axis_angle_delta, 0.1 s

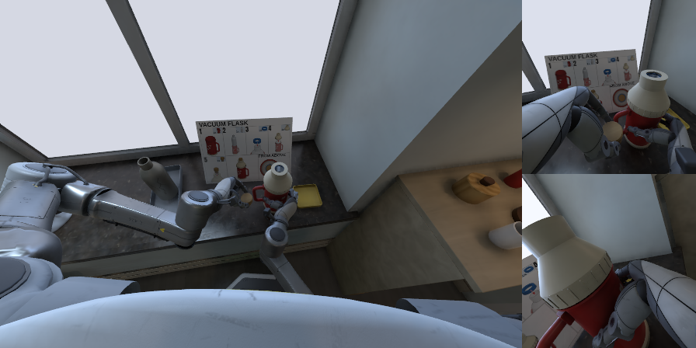R 515 -43 99, 81 39 -44, 43 -90 0, 94, tips 9 -5 133, 26 106 136, 7 104 136, -10 103 133. L 440 77 190, 9 -52 -85, -98 -18 0, 24, tips 14 -21 134, 17 -73 135, 7 -49 68, -12 -46 60. Base. Head 3 54. Camera 126 5 771, 58 3 -81, 5 -100 0

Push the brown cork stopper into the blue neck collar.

right position: 0.0 0.0 0.0; rotation: -0.48 -0.88 -0.06 0.1; gripper: 7.9; thumb: -1.5 4.0 -0.1; index: 0.0 -1.2 0.2; middle: -0.1 -1.7 -0.1; ring: 0.0 -0.4 0.0
left position: 1.6 -0.2 3.9; rotation: -0.12 0.11 -0.99 0.5; gripper: 0.8; thumb: 0.1 -1.5 -0.3; index: 0.2 1.5 -0.4; middle: 0.0 0.1 0.1; ring: 0.0 0.0 0.1
base: 0.0 0.0 0.0
